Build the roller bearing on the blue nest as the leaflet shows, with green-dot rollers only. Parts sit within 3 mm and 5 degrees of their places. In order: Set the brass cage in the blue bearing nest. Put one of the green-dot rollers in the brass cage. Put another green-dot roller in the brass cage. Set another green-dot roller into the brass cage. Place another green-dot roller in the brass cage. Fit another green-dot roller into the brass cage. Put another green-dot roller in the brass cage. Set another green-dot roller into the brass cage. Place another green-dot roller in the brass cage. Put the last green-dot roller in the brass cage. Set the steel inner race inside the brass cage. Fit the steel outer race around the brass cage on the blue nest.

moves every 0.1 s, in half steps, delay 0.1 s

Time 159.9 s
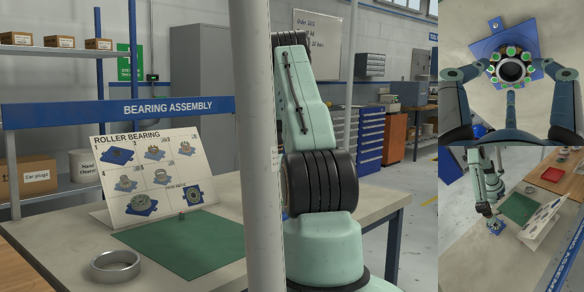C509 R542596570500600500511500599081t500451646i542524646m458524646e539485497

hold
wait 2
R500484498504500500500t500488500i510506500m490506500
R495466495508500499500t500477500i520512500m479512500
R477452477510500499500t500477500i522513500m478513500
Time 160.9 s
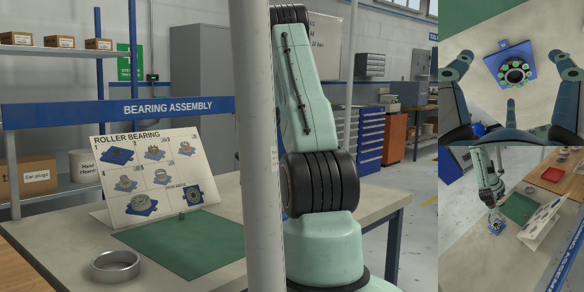C509 R531585559499599512511488599138t500423647i566538647m433539647e534472484

R425498424513500507500t500501500
R425500424511500507500t500501500
R423500425509500507500
R423500425505500507500
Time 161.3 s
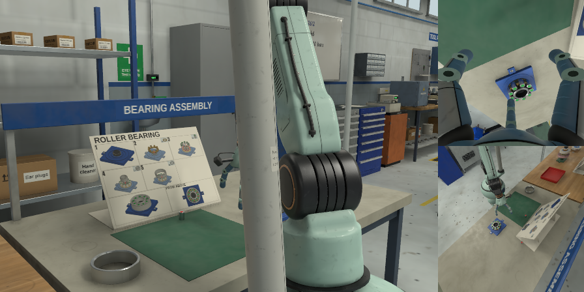C509 R514585542495597522511478597138t500423647i567538647m433539647e529464469

R425500426501500508500
R425500426499498508500
R423500429497498506500
R423500429495498507500
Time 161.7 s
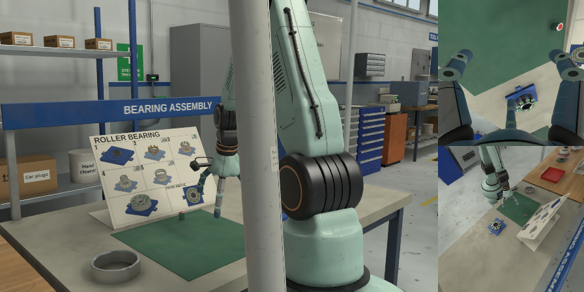C509 R497585526490597524512477597138t500423647i567538647m433539647e526460458

R423500429495498507500
R423500429495498507500
R423502427495500507500
R423502427493500507500
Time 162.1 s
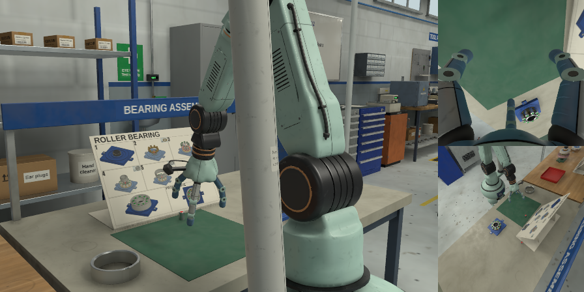C509 R480585509486597521512480597138t500423647i567538647m433539647e523458451

R423500429491498505500
R421500429488498501500
R421500429486498498500
R419500427485498496500
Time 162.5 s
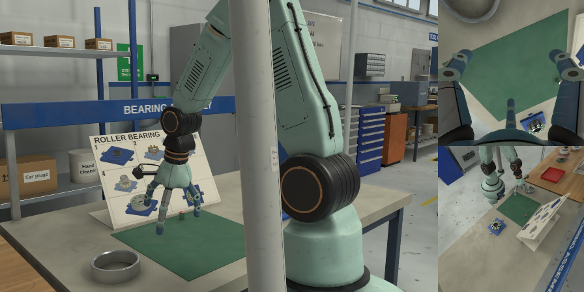C509 R464585493485598515512487598138t500423647i567538647m433539647e519458448

R419502427485500492500
R421508429487500490500
R423518433489500489500
R435532441489500489500
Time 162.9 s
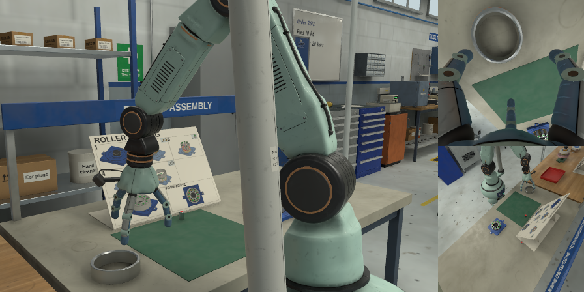C509 R447586476492599506511495599138t500423647i567538647m433539647e509461448

R450544456491500489500
R471544475493500491500
R489534491495500493500
R498518498
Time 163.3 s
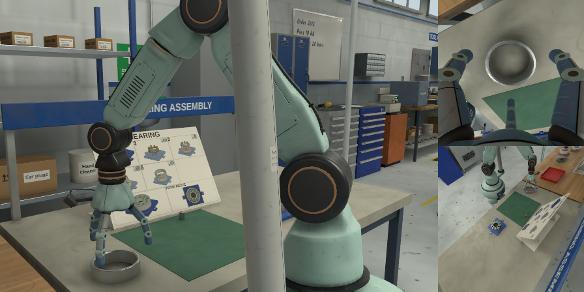C509 R438595468500600501511499599138t500423647i567538647m433539647e496468449

hold
hold
R502518502500498502500t500506500i495497500m505497500
R504534503t500512500i489494500m510494500
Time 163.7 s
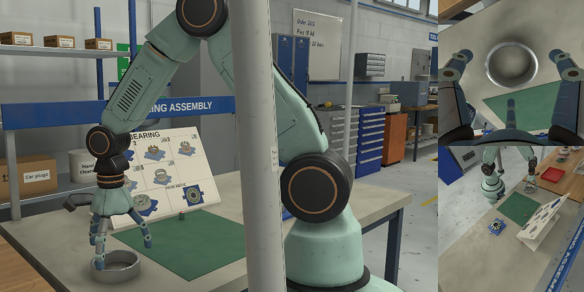C509 R438598468500600500511500599136t500424647i566538647m434538647e493470450

R504536502t500511500m510494500
R502530500t500508500i490494500m510494500
R500520500t500505500i496498500m508495500
R500510500t500504500i496497500m504498500
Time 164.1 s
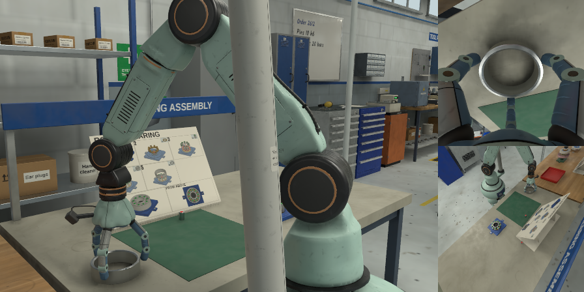C509 R439604468500600500510500599109t500437647i554531647m446531647e489473451

Rt500505500i501500500m499500500
Rt500499501i493496501m507496501
Rt500508501i481489500m519489500
Rt500518501i469483497m531482497
Rt500521500i468482496m532482496
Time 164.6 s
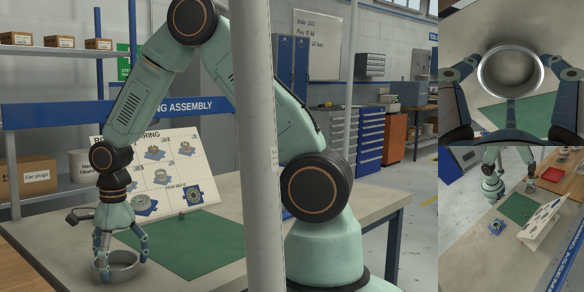C509 R439605468500600500510500599105t500438648i553529647m448529647e489473452

hold
hold
R500484498
R502462500m531483495
R509434509i469484496m531484495
